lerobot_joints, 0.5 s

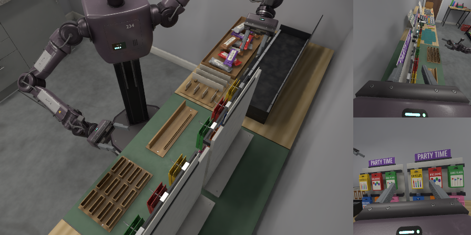R joints 25 56 -45 103 14 21 -120, 609 -138 325, 67 68 29, 71 -70 0, 90. L joints 7 132 -14 87 8 62 -63, 540 408 549, 58 -60 -55, -72 -69 0, 52. Torso joints 756. Base. Camera 1157 -93 1153, -56 19 -81, 33 94 0
{"right_j1.pos": 25.2, "right_j2.pos": 55.8, "right_j3.pos": -44.9, "right_j4.pos": 103.0, "right_j5.pos": 14.5, "right_j6.pos": 21.2, "right_j7.pos": -119.7, "right_grip.pos": 82, "left_j1.pos": 7.4, "left_j2.pos": 132.1, "left_j3.pos": -14.2, "left_j4.pos": 87.4, "left_j5.pos": 8.2, "left_j6.pos": 62.0, "left_j7.pos": -63.2, "left_grip.pos": 47, "t1.pos": 756.4, "forward.pos": 0.0, "left.pos": 0.0, "turn_left.pos": 0.0}

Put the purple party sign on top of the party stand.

{"right_j1.pos": 25.4, "right_j2.pos": 55.4, "right_j3.pos": -45.1, "right_j4.pos": 102.5, "right_j5.pos": 14.3, "right_j6.pos": 21.3, "right_j7.pos": -119.8, "right_grip.pos": 82, "left_j1.pos": 32.9, "left_j2.pos": 136.3, "left_j3.pos": -25.2, "left_j4.pos": 111.3, "left_j5.pos": -2.5, "left_j6.pos": 48.6, "left_j7.pos": -61.5, "left_grip.pos": 55, "t1.pos": 757.6, "forward.pos": 0.0, "left.pos": -0.1, "turn_left.pos": 0.0}
